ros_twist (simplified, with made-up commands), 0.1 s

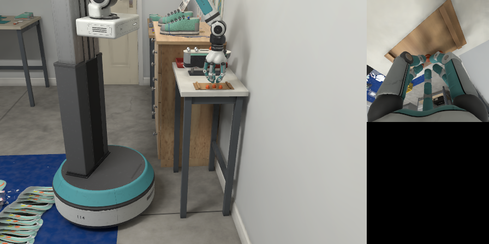R 630 46 867, 0 0 -100, 35 -94 0, 24, tips 0 -20 147, 19 -6 146, 11 16 146, -12 16 147, -19 -6 146. Camera 830 -1531 1379, -20 88 -43, 97 23 3

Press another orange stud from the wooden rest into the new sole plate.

twist: {linear: {x: 0.008, y: 0.001, z: -0.079}, angular: {x: 0.00, y: 0.00, z: 0.00}}
gripper: {position: 0.023}
thumb: {thumb_x: 0.000, thumb_y: 0.000, thumb_z: 0.000}
index: {index_x: 0.000, index_y: 0.000, index_z: 0.000}
middle: {middle_x: 0.000, middle_y: 0.000, middle_z: 0.000}
ring: {ring_x: 0.000, ring_y: 0.000, ring_z: 0.000}
little: {little_x: 0.000, little_y: 0.000, little_z: 0.000}
